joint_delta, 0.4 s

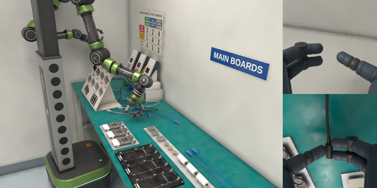R joints 59 10 67 -28 -105 -46, 231 -571 832, 0 0 -100, 97 -24 0, 7, tips 0 -13 130, 12 10 130, -12 10 130. L joints 1 -51 142 -1 -31 1, 391 230 1212, 98 3 19, 19 1 -98, 21, tips 0 19 129, 12 -19 130, -12 -18 131. Torso joints 791. Base. Camera -471 -1793 1557, 48 79 -38, 85 -52 0

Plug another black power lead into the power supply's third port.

R500490550494464480493t500502499i500498499m500498499 L500500500500500500501t500500499i500500500m500499500
